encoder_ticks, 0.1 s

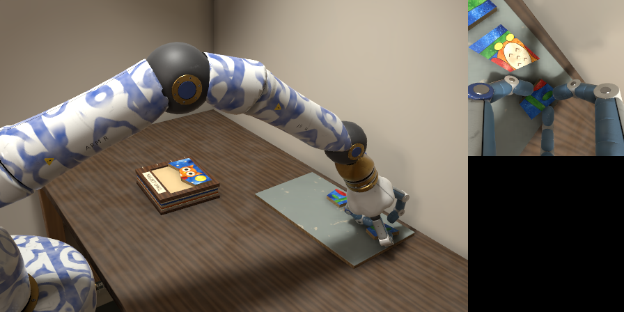R joints 13 59 2 64 0 25 59, 771 -152 20, 51 -9 -86, 24 -94 24, 32, tips 0 -28 133, 17 10 130, -21 15 132. Torso joints 533. Base. Camera 67 -632 596, 50 73 -46, 83 -56 1
2201,2721,2069,2781,2045,2337,2721,32,0,-28,133,17,10,130,-21,15,132,533,0,0,2048

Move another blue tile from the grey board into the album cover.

2205,2666,2073,2893,2047,2280,2713,18,0,-24,131,17,10,130,-17,8,129,533,0,0,2048
